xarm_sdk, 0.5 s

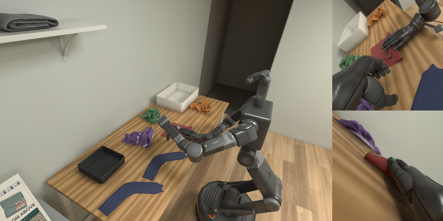R 474 -18 -26, 60 -7 -79, 80 5 60, 30, tips 55 104 74, 27 143 97, 4 153 102, -18 145 97, -39 122 87. L 521 208 132, 0 0 -100, -8 100 0, 54, tips 15 -12 124, 21 -81 125, 4 -82 125, -13 -82 122, -28 -84 110. Base. Camera 20 1278 1052, 39 -77 -50, -88 -48 5
right.set_servo_cartesian([473.5, -18.0, -26.3, 142.8, 4.9, 89.5])
right.set_gripper_position(261)
right.move_thumb(55.0, 103.8, 74.3)
right.move_index(26.8, 143.2, 96.6)
right.move_middle(4.3, 153.4, 102.4)
right.move_ring(-18.0, 144.6, 97.1)
right.move_little(-39.4, 121.9, 86.7)
left.set_servo_cartesian([521.2, 208.4, 132.3, 180.0, -0.2, -175.4])
left.set_gripper_position(482)
left.move_thumb(14.5, -12.0, 124.4)
left.move_index(21.4, -81.2, 125.2)
left.move_middle(3.9, -81.7, 125.3)
left.move_ring(-12.6, -82.1, 121.8)
left.move_little(-27.6, -84.4, 109.6)
base.move(0.0, 0.0, 0.0)

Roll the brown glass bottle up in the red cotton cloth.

right.set_servo_cartesian([437.7, -18.6, -26.5, 142.9, 4.9, 89.5])
right.set_gripper_position(264)
right.move_thumb(55.8, 103.8, 74.3)
right.move_index(26.9, 143.2, 96.6)
right.move_middle(4.2, 153.4, 102.3)
right.move_ring(-17.1, 144.3, 97.9)
right.move_little(-40.1, 122.5, 85.6)
left.set_servo_cartesian([521.3, 208.4, 132.3, 180.0, -0.2, -175.4])
left.set_gripper_position(485)
left.move_thumb(14.6, -11.7, 124.4)
left.move_index(21.4, -80.9, 125.2)
left.move_middle(3.9, -81.6, 125.3)
left.move_ring(-12.5, -81.8, 121.8)
left.move_little(-27.4, -83.8, 109.6)
base.move(-0.1, -0.1, 0.0)
